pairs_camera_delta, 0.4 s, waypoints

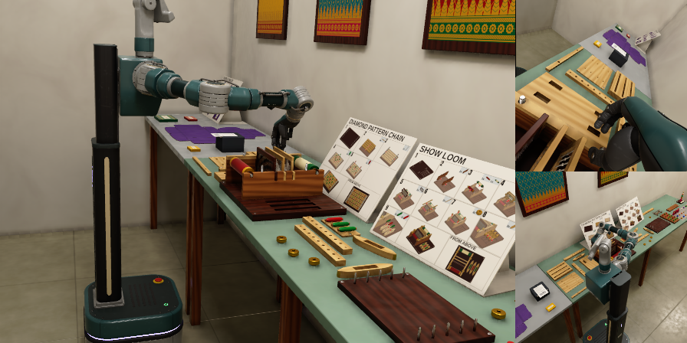R 80 -89 1961, -11 96 25, -34 -27 90, 29, tips 15 25 124, 23 69 125, 7 69 125, -10 41 66, -22 40 59. Base. Camera 1348, 5 -97 -25

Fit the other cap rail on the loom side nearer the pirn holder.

position x=-32 y=-17 z=+48 rotation rx=+0.7 ry=-13.0 rz=-3.5 grip=+1 thumb thumb_x=+0 thumb_y=+0 thumb_z=+0 index index_x=+0 index_y=+1 index_z=+0 middle middle_x=+0 middle_y=+0 middle_z=+0 ring ring_x=+0 ring_y=+0 ring_z=+0 little little_x=+0 little_y=+0 little_z=+0 | base forward=+0 left=+0 turn_left=+0.0
